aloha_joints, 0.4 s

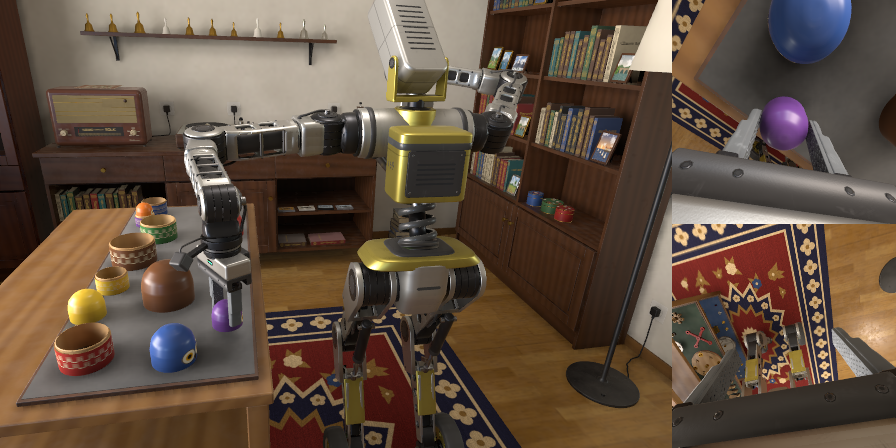R joints 114 38 -91 109 -68 97 -108, 383 -127 252, 0 0 -100, 0 -100 0, 110. L joints 99 104 89 89 -88 -83 -72, -323 466 64, 0 0 -100, 87 50 0, 54. Torso joints 367. Camera -1054 415 519, 91 -19 -36, -19 -98 3
[1.720, 1.811, 1.545, 1.545, -1.535, -1.450, -1.263, 0.49, 1.986, 0.672, -1.591, 1.900, -1.185, 1.689, -1.894, 1.00, 0.367]

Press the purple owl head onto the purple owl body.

[1.649, 1.546, 1.486, 1.804, -1.571, -1.577, -1.255, 0.38, 1.986, 0.672, -1.591, 1.900, -1.185, 1.689, -1.894, 1.00, 0.367]
